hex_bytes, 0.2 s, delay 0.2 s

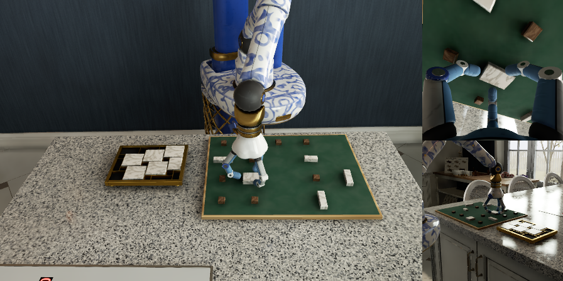R 71 672 793, 1 100 -1, 100 -1 -6, 49, tips 0 -32 133, 28 16 134, -29 16 133. Base. Camera 694, -3 56 82, 100 5 0

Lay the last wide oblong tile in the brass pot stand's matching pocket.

800800800800800800B0B8008287F37DA7E97F68347E57F4800800800
